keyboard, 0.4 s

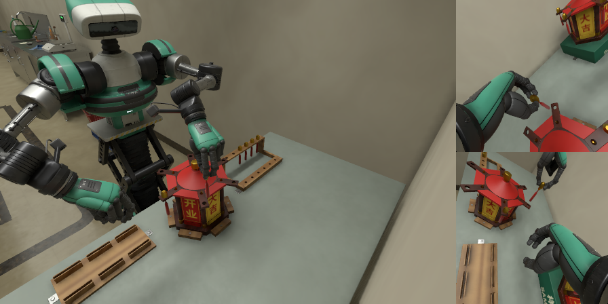R -279 452 401, 0 100 2, 97 -1 23, 28, tips 15 25 124, 24 68 125, 6 68 125, -10 40 66, -21 40 60. L -65 406 520, 5 99 -13, -53 14 83, 12, tips 16 -35 123, 24 -62 125, 6 -61 124, -10 -43 56, -22 -42 51. Base. Camera 689, 0 55 83, 100 1 0

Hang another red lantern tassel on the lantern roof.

L> a10 f10 s8 x12
